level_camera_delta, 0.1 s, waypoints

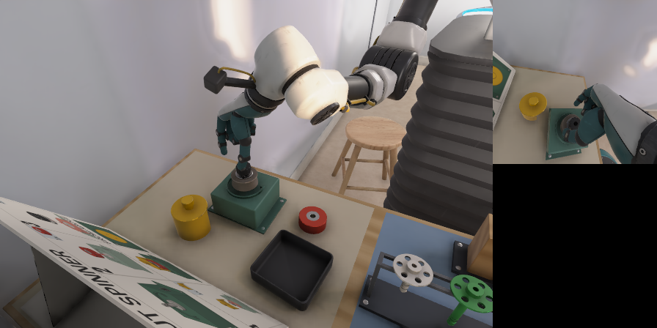R -53 339 464, -15 97 -18, -54 7 84, 34, tips 15 13 124, 15 81 125, 6 44 74, -10 40 66, -21 39 60. Base. Camera 486, -5 61 79, 100 8 0

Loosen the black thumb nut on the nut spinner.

R515505506515516485499t500500500i500500500m500500499r500500500l500500500 B500500500
